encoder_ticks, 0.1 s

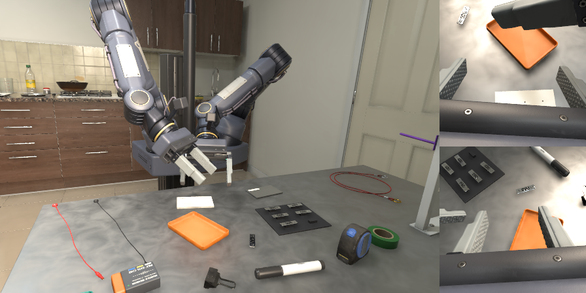R joints 21 22 1 113 69 28 56, 530 -245 129, 63 47 -62, 60 -80 1, 61. L joints -24 63 33 102 58 -49 105, 470 -206 82, 66 -39 -64, -52 -86 0, 110. Torso joints 472. Camera 1005 -535 342, -80 55 -26, 56 83 4
2290,2300,2057,3330,2836,2362,2684,61,1774,2769,2426,3203,2704,1496,3247,110,472

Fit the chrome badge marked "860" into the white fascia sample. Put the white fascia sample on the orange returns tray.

2245,2401,2043,3213,2762,2385,2747,61,1738,2780,2432,3215,2723,1431,3295,110,472
